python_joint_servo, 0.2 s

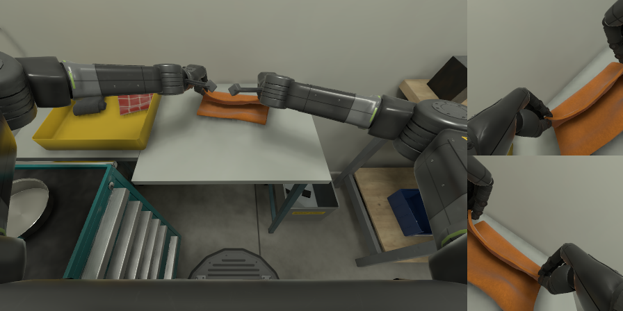R joints 77 28 -89 90 22 -67 80, 623 -94 76, 32 -2 -95, 95 -5 32, 0, tips 14 38 125, 20 50 125, 5 49 125, -12 47 122, -28 49 110. L joints 95 28 -116 81 35 -33 81, 660 109 75, 31 -8 -95, -92 23 -32, 0, tips 14 -41 124, 22 -54 127, 4 -45 124, -13 -47 122, -28 -49 109. Torso joints 333. Base. Head 0 55. Camera 73 0 533, 56 0 -83, 0 -100 0
right.servo_j([1.339, 0.491, -1.549, 1.578, 0.392, -1.167, 1.402])
right.gripper.move(0.000)
right.move_thumb(0.014, 0.038, 0.125)
right.move_index(0.020, 0.050, 0.125)
right.move_middle(0.005, 0.049, 0.125)
right.move_ring(-0.012, 0.047, 0.122)
right.move_little(-0.028, 0.049, 0.110)
left.servo_j([1.658, 0.496, -2.032, 1.414, 0.616, -0.581, 1.406])
left.gripper.move(0.000)
left.move_thumb(0.014, -0.041, 0.124)
left.move_index(0.022, -0.054, 0.127)
left.move_middle(0.004, -0.045, 0.124)
left.move_ring(-0.013, -0.047, 0.122)
left.move_little(-0.028, -0.049, 0.109)
torso.move(0.333)
base.move(0.000, 0.000, 0.000)
head.move(0.001, 0.960)

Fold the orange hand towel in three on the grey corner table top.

right.servo_j([1.307, 0.501, -1.563, 1.621, 0.329, -1.184, 1.451])
right.move_thumb(0.017, 0.063, 0.115)
right.move_index(0.020, 0.036, 0.119)
right.move_middle(0.005, 0.043, 0.122)
left.servo_j([1.613, 0.531, -2.005, 1.466, 0.501, -0.608, 1.475])
left.move_thumb(0.017, -0.060, 0.117)
left.move_index(0.020, -0.040, 0.121)
left.move_middle(0.005, -0.044, 0.123)
left.move_ring(-0.013, -0.048, 0.122)
left.move_little(-0.027, -0.049, 0.109)
torso.move(0.332)
